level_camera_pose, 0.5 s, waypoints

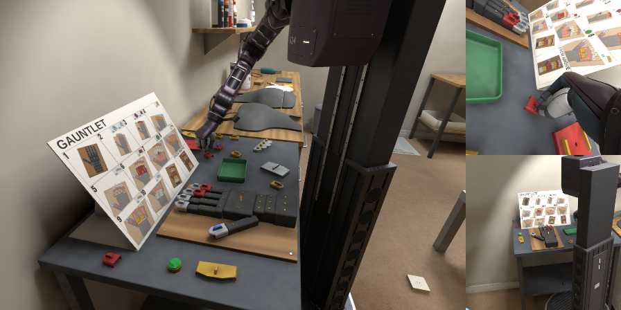R -92 439 857, 0 100 0, -74 0 -67, 0, tips 13 30 104, 14 44 105, 5 37 58, -8 34 52, -17 33 47. Base. Camera 478, 1 47 88, 100 -2 0
R477610464500600500426500433000t500500500i500500500m500500500r500500500l500500500 B500500500

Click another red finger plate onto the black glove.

R476592442500600500439500420000t501508497i501492497m500500497r500501497l500500498
